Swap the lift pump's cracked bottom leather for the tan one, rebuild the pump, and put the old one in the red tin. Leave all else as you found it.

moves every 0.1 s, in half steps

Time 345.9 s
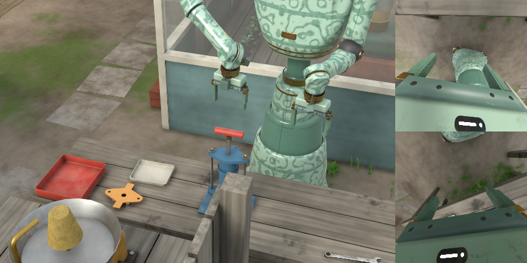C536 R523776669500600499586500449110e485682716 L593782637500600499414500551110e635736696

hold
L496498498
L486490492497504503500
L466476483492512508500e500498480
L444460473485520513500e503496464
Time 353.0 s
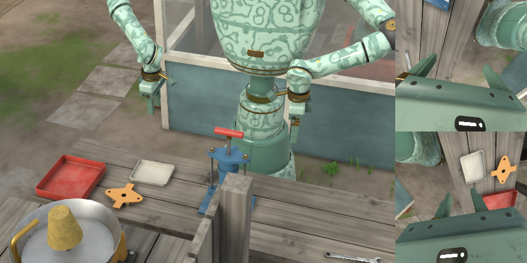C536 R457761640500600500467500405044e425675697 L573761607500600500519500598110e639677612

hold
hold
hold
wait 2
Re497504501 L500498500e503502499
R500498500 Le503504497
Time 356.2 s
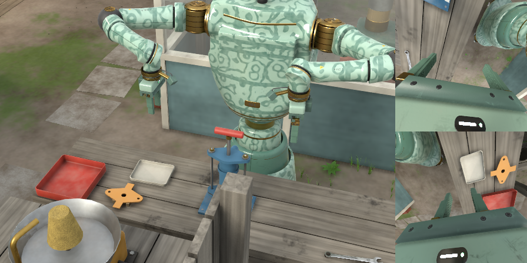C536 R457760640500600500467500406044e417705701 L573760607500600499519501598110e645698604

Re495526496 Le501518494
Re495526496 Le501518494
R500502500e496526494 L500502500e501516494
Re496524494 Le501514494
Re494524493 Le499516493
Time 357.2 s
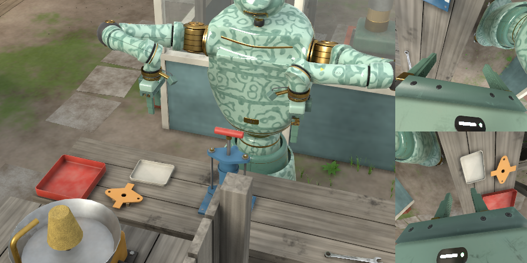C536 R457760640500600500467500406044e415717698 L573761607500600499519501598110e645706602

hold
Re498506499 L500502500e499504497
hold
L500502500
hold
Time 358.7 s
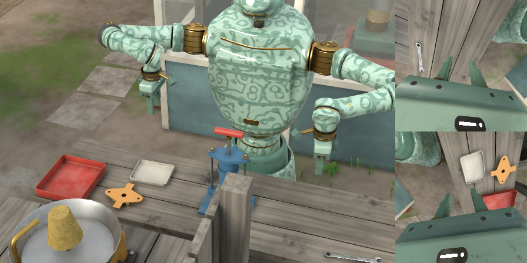C536 R457761640500600500467500406044e415718698 L591776574500600501519499598040e655721606

L550544406
L550542406
L550542406
L550542406
L550542406
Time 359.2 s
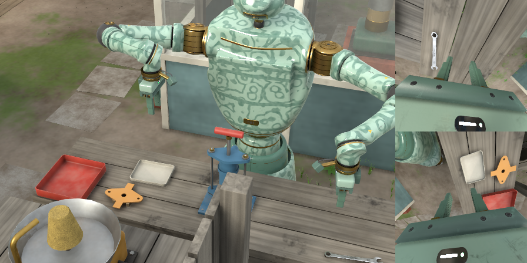C536 R457761640500600500467500406044e415718698 L604787550500600501519499598040e653727604

L550542406
L549544408497498501500
L546548409
L544552414
L532562437
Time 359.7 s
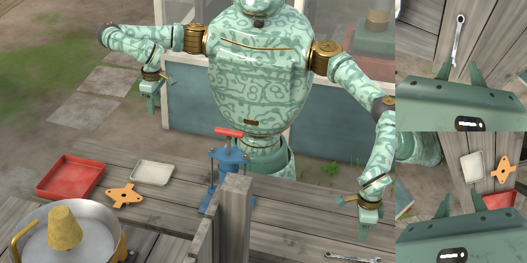C536 R457761640500600500467500406044e415718698 L616800528500600501518499598040e640735596

L519566462
L508560482
L501548492
L497526497
L498508499
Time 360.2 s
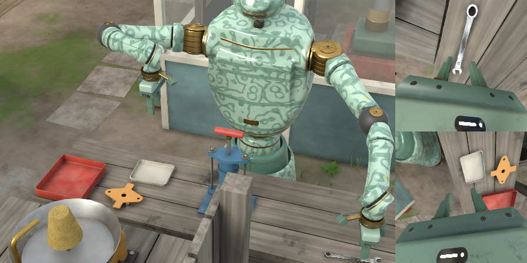C536 R457761640500600500467500406044e415718698 L618812524500600500518500598040e631742594

hold
hold
L488512502500500500492
L478524501e485508494
L472534503500502500500e481512494
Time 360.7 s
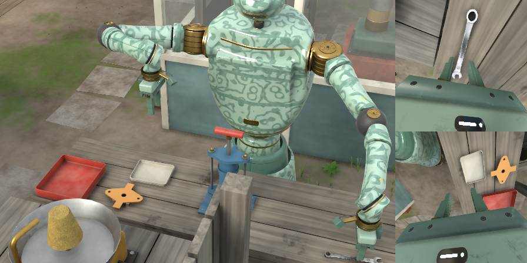C536 R457761640500600500467500406044e415718698 L615816524500600500518500598032e629743593

L477536503
L488532503
L495526502
L500514500
hold
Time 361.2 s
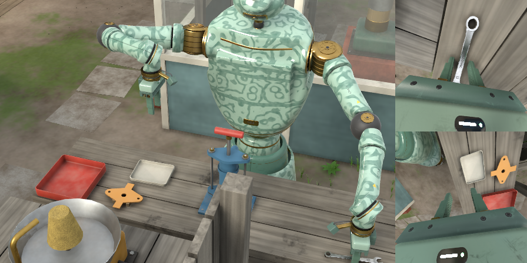C536 R457761640500600500467500406044e415718698 L612822524500600500519500598032e625746593

L500504500500500500468
hold
hold
hold
hold
hold
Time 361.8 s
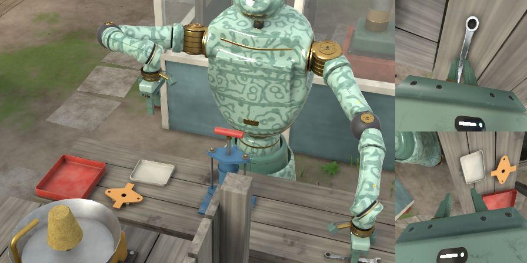C536 R457761640500600500467500406044e415718698 L612822524500600499519501598013e625746593

L500486504
L498462506
L490430518500508500500
L480410535502518501500
L470410559502528501500
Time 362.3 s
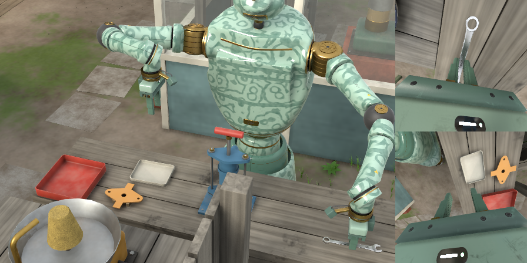C536 R457761640500600500467500406044e415718698 L609807529500600500527500596013e635740594

L459420574502536501500
L455426583502538501500e555458524
L452426584502540501500e541458520
L452426584502540501500
L452426584504540500500
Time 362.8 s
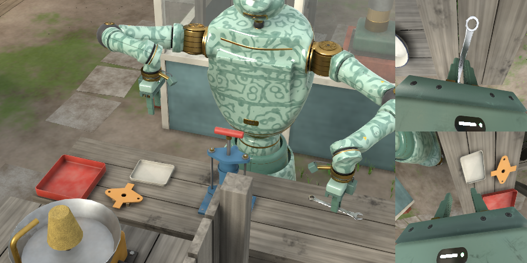C536 R457761640500600500467500406044e415718698 L598788550500600499558501582013e649730601

L453426582504540500500
L453426582502540501500
L453426582502540501500
L451426583502540501500
L443434582502540501500
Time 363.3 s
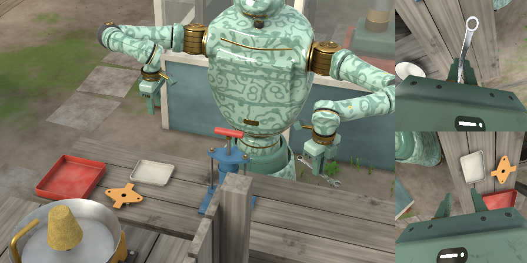C536 R457761640500600500467500406044e415718698 L586770571500600499582500557013e651722602

L434444582502542501500
L422456579502542501500
L414464576502542501500
L409474574502540501500
L407478573502540501500
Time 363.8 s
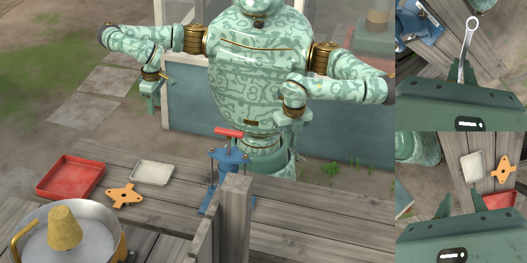C536 R457761640500600500467500406044e415718698 L565761590500600500597500524013e639714596

L405480572500540500500
L405482572500540500500
L406486570501538503500
L402488569501538503500
L400492565502540501500
